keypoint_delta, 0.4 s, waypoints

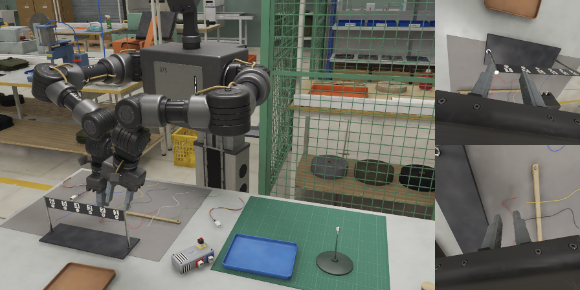R -389 668 1129, -12 99 1, 30 2 95, 20. L -291 565 968, -29 95 10, -90 -31 31, 44. Base. Camera 1537, -1 38 92, 100 3 0

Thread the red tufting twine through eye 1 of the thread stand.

R470555504513501492547502484 L500500500 B500500500
